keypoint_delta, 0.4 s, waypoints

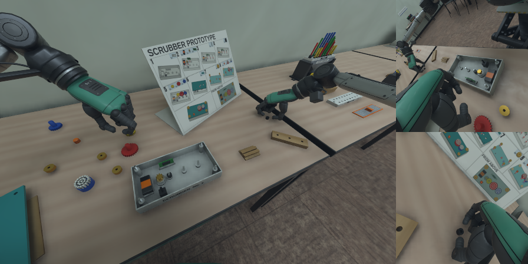R 301 367 442, 0 100 -1, -86 1 50, 16, tips 17 25 107, 17 69 108, 6 43 74, -10 41 66, -21 39 59. L -200 249 237, 0 100 -1, -98 0 20, 10, tips 17 -29 107, 17 -65 108, 6 -43 74, -10 -40 66, -22 -39 59. Base. Head 0 26. Camera 372, 0 72 70, 100 0 0

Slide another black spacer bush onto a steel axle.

R501512501495501502503501498t500501499i501495499m500500500r500500500l500500500 L500500500505500499496500501t500500500i500501500m500500500r500500499l500500500 B500500500
